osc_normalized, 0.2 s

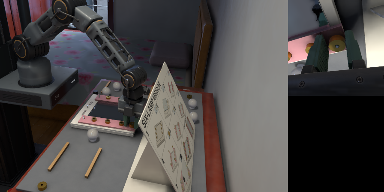R 557 -181 53, 0 0 -100, 99 -14 0, 29. Base. Camera 716 -966 599, -13 87 -47, 98 18 6

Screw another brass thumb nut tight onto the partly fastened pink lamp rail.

[-0.004, -0.006, 0.056, 0.000, 0.000, 0.013, 0.38, 0.000, 0.000, 0.000]
